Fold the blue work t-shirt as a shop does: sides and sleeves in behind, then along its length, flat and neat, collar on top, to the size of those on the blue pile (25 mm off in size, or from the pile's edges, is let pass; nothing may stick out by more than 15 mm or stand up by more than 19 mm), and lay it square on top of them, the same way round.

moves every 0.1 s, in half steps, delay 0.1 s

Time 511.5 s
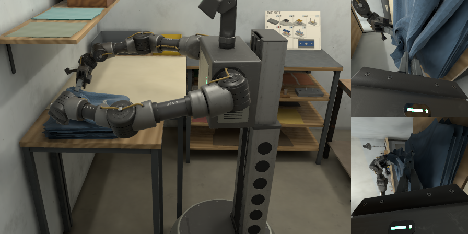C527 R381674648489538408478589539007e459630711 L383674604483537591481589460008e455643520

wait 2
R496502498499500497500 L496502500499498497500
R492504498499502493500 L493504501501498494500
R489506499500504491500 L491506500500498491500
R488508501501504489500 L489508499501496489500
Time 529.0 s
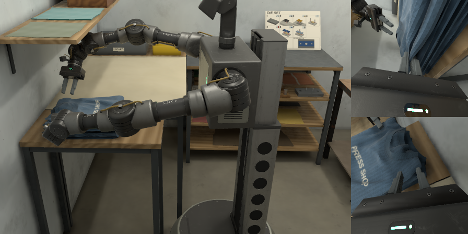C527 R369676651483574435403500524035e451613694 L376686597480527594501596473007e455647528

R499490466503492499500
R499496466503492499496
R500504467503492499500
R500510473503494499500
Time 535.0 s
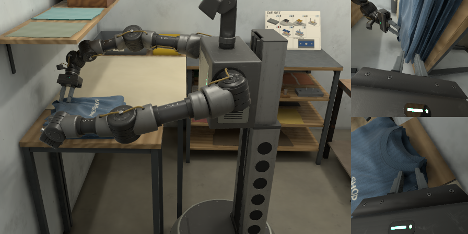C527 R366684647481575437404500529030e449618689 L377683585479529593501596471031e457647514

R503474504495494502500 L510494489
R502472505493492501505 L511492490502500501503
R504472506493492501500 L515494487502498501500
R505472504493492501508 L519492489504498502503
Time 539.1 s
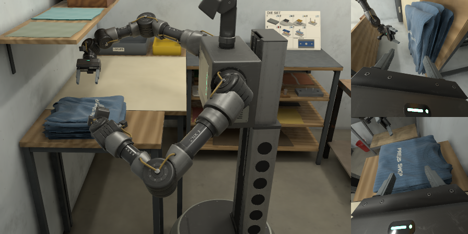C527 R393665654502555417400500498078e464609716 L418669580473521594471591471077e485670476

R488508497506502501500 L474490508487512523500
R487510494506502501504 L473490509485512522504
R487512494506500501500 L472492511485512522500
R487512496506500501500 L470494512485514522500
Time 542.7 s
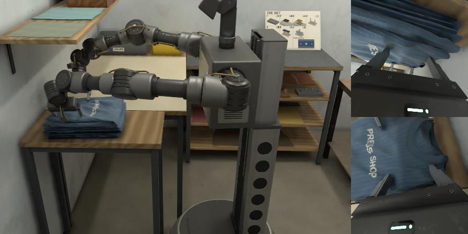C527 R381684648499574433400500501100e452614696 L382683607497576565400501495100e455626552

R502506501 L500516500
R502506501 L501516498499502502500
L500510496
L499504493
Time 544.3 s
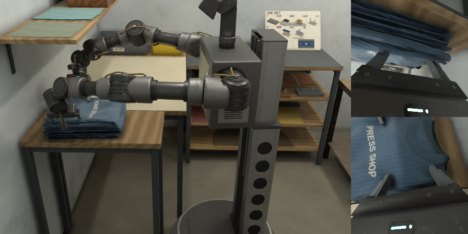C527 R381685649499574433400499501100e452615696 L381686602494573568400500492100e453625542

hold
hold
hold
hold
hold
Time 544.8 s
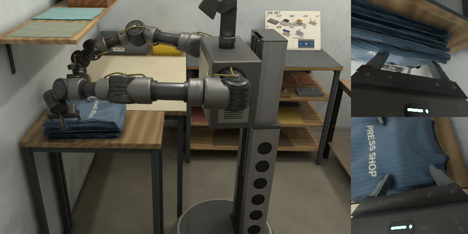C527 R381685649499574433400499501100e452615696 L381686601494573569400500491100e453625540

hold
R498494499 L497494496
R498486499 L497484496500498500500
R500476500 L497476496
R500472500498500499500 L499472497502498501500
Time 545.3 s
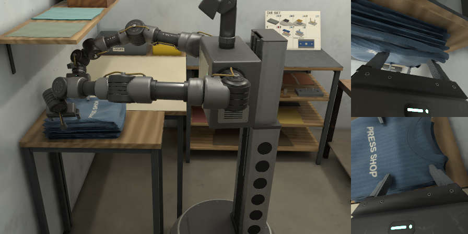C527 R381683649499574433400500502100e452613696 L381684601493573569400500490100e453624539

R500468500496500500500 L503468499504498502500
R501468503 L503466499504496500500
R503466504496500500500 L508464497503494499500
R505466503496500500500 L513466500503492499500
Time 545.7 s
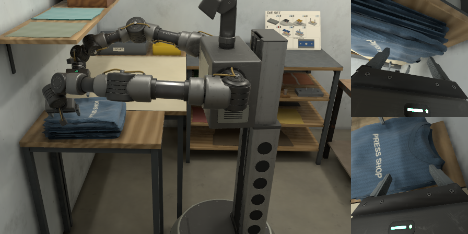C527 R381676649499572431400500502100e453610698 L382677600491571570401500488100e453620534

R507466503494500499500 L521466497500488500500
R512466503491498500500 L530470497500484500500
R515468505489498499500 L542472496498480499500
R519472507488498501500 L550476497496476498500
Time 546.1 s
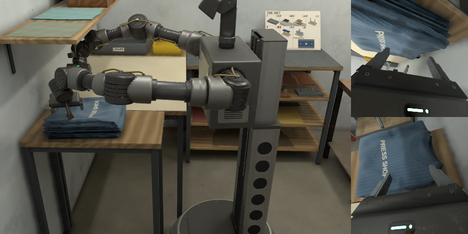C527 R383670650499568427400500501100e455608702 L387671600484571568403500477100e454616519

R520474510488498501500 L557478501495474497500
R522476510489498499500 L561482503492472498500
R522480510489498499500 L565484507489472495500
R525482508489498499500 L565486507486472493500
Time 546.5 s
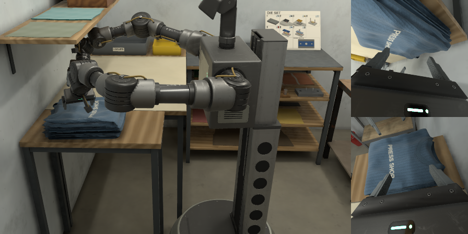C527 R387665652500563422400500500100e459607708 L399667600472575560409500458100e456614509

R525486508489498499500 L564488511485474490500e502460514
R523486509491498500500 L560490513485474490500e500456527
R521490508491498500500 L556490513486476489500
R519490507491498500500 L550492511486478489500
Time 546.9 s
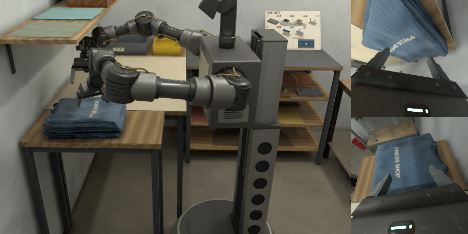C527 R392662653501557418400499498100e463607714 L411665602467582546419500442100e456607513

R518492509494498499500 L542492509487480489500
R517494506494498499500 L538494509487480489500
R515494505494498499500 L533496509489482490500
R513496504494498499500 L530496508491484491500
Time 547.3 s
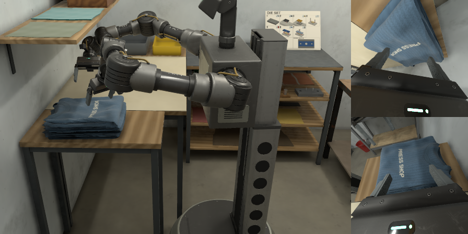C527 R395661655502553415400500497100e465608718 L419664604467588535427500431100e456601521

R511494505496498500500 L523496507494486495500e505474527
R512496503496500500500 L520496505494488495500e507470528
R510496503496500500500 L516496503495488496500e508470524
R508498502 L516496503496490494500e507478519
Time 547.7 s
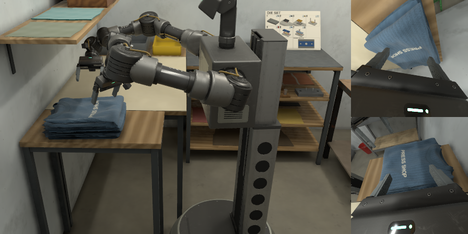C527 R397660655502551414400500497100e467609721 L423663605468590528434500425100e457596527

R504498502 Le504486511
L503500499
hold
hold
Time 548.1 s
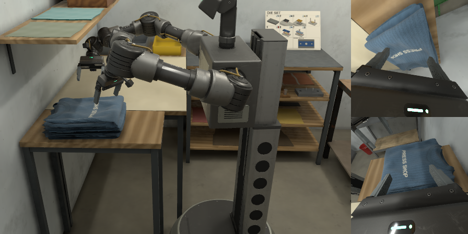C527 R398660655503550414400500497100e468609721 L424663605469591526436500423100e458594528

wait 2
R498502499 L492502498503504504500
R495504497503500499500 L484504497505510507500
R491508496504500500500 L477508493507514508500
R489508495506500501500 L473510491509516509500
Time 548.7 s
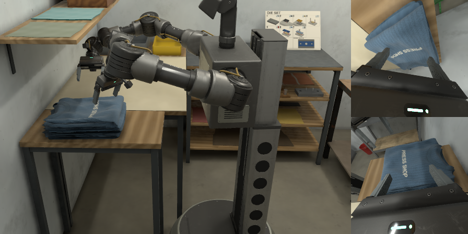C527 R397661655503551414400500497100e467609720 L422663605467590530433500426100e457596525

R489510495506500501500 L469510492511518510500
R487510494506502501500 L464510492510522511500
R487510494508502502500 L461512493513524511500
R486512493509502500500 L460512492514524511500
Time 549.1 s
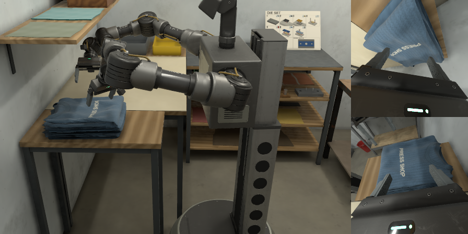C527 R394663654502555416400500497100e464608717 L416665604466585540423500436100e457603516

R484512492509502500500 L456514490515524510500
R484516492509502500500 L453514491514526509500
R484516492511502501500 L451514492514528509500
R486516493511502501500 L450514494514530509500
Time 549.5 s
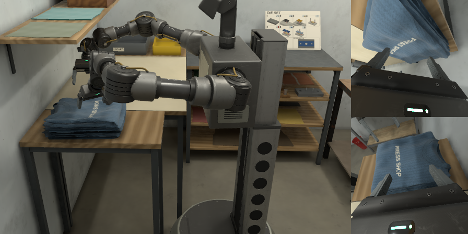C527 R391666653501560420400500499100e462607712 L407668602470579554413500451100e456611510

R485516490511500501500 L451514492513530506500e497524496
R484518492511502501500 L450514494509528504500
R485520490511502501500 L452514495507526503500
R485520495509502500500 L456516499506524501500
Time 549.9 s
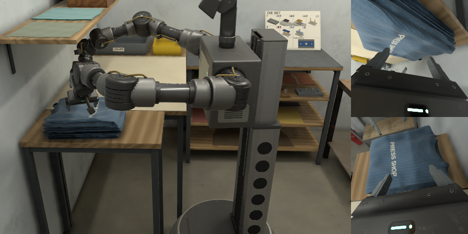C527 R388669651500566425400500500100e459607707 L396671601479573565405500469100e455615512

R486520493509502500500 L461514499504520500500
R486522493509502500500 L466516501502518501500
R488524492509502500500 L471518500499516502500
R489524495509502500500 L475518501499512502500
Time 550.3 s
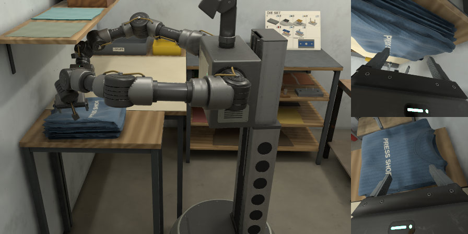C527 R385673650499570429400500501100e456608702 L389674601489571569401500484100e453617523

R491522496508502502500 L481518502498508499500
R493522497506502501500 L486520502498506499500
R496522498 L491520500497504501500
R496524498503500499500 L493522501499504502500
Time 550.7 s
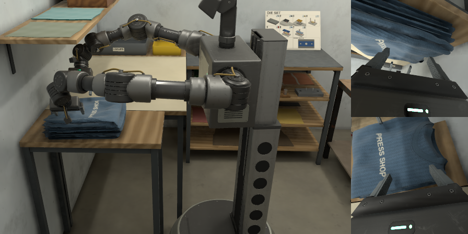C527 R383678649498573432400500502100e454609700 L385678601493572569401500490100e453619531

R498522499 L496522500
R498520499 L498522499498500499500
R499520502 L500520500
R500518500 L502518501
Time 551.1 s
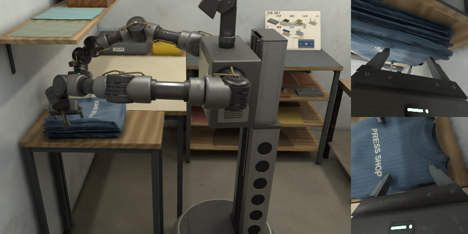C527 R383683649499574433400500502100e453612698 L384683601494573568400500491100e453622534

R500514500 L502518501
R501510498 L500514500
R501508498 L500508500
hold
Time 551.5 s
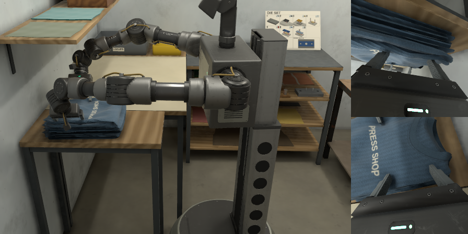C527 R383685649499574433400500502100e453613698 L384686601494573568400500491100e453623534

hold
R500502500
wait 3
R498502499 L497502501
R496502500 L496502500
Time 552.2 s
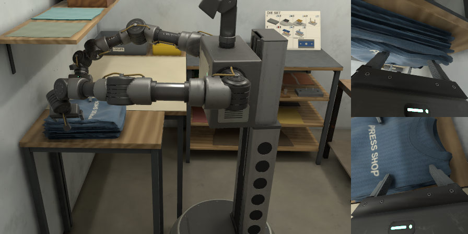C527 R383685649498574433400500502100e453614698 L385686601494573568400500491100e453623534

R494502499 L496502500
R492502498 L491502500
R489500499 L489502499
R489500499 L489502499
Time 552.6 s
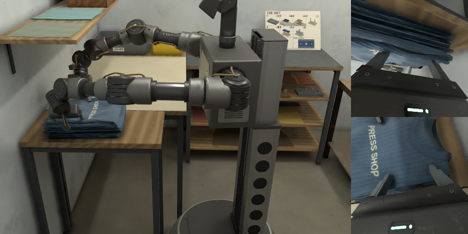C527 R382685649499574433400500502100e452615697 L384686601494573568400500491100e453624537

R489502499 L489502499
R489502499 L489502499
R489502499 L489502499
R489502499 L488502501
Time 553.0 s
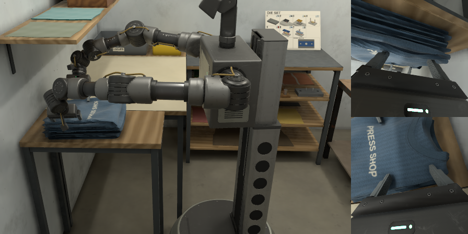C527 R380685649499574433400500502100e451616695 L382686601494573568400500491100e453625541

R492502498 L491502500
R494502499 L493502501
R496502500
hold
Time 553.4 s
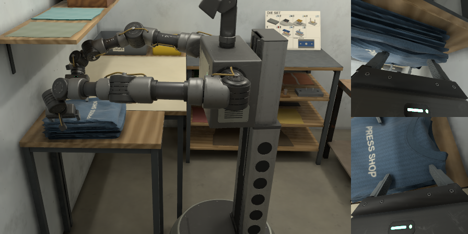C527 R379685649499574433400500502100e451617693 L380686601494573568400500491100e453626544

hold
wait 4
R496502500 L496502500
L494504499
R494502499 L494504499
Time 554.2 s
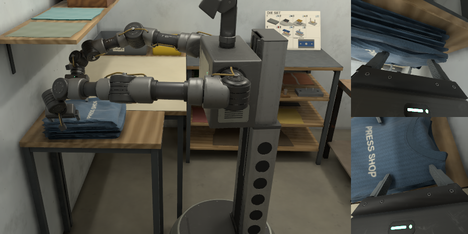C527 R378685649499574433400500502100e450617693 L380686601494573568400500491100e453627544

R492502498 L493502501
R492502498 L491502500
R492502498 L491504500
R492502498 L491504500
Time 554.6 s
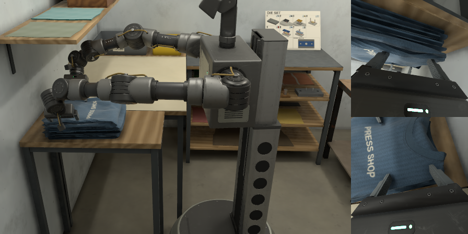C527 R377685649499574433400500502100e450618691 L379686601494573568400500491100e454629547

R492502498 L491502500e502512505
R492502498 L493502501
R494502499 L494502499
hold
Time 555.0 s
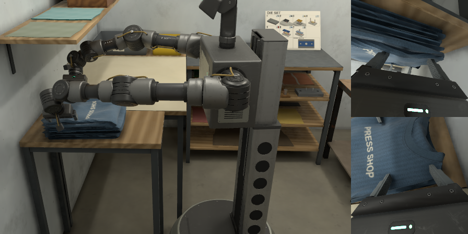C527 R376685649499574433400500502100e449620689 L377686601494573568400500491100e454631549

hold
hold
R498494499 L497494501
R498486499 L496486500502500501500
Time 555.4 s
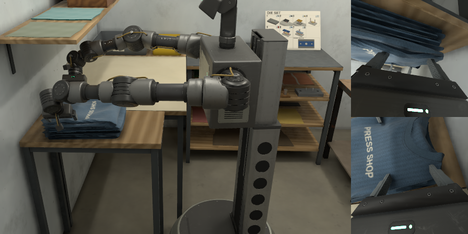C527 R376685649499574433400500502100e449620689 L377686601494573568400500491100e454631549

R499478502 L496476498502498501500
R502474501497500501500 L499472497504498502500
R502468501496500500500 L503468499504498500500e495468473
R504466502496500500500 L504468500504498500500
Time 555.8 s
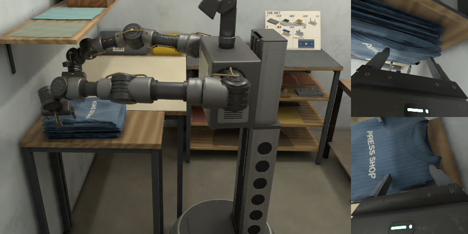C527 R375680649499573432400500502100e450616690 L377680601493571570401500490100e454626545

R505466503496500500500 L508466497504496500500
R508468502496500500500 L514470498504492500500
R513468502494498499500 L524472496503490499500
R516468503491498500500 L533474496500486500500
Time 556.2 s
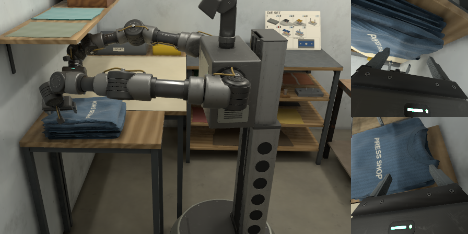C527 R377674649499571429400500501100e451612694 L379675600489569571401500485100e453619533

R522470506489498499500 L544478497500482500500
R525472508489498499500 L554482499498480499500
R529476509489498499500 L562484501496476498500
R531476510488498501500 L568486502492474498500
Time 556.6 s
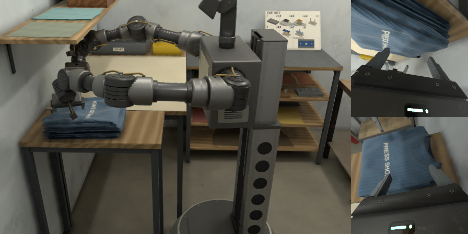C527 R382668651500565424400500500100e455609701 L389671600479570568404500471100e455616514

R531480508488498501500 L571486505490472497500
R531482508489498499500 L571486510487472494500
R530484508489498499500 L568486511485472490500e505460504
R529484509491498500500 L565486511483472490500e503450521
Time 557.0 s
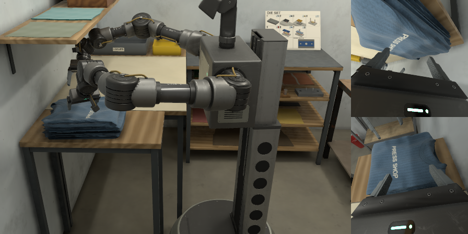C527 R388664652501560420400500499100e460608710 L403668601469576557412500452100e457611509

R526486510491498500500 L560486513483474490500
R525486508492498498500 L557486514486474489500
R523490507494498499500 L548488512486476489500
R520492505494498499500 L542490509487478489500
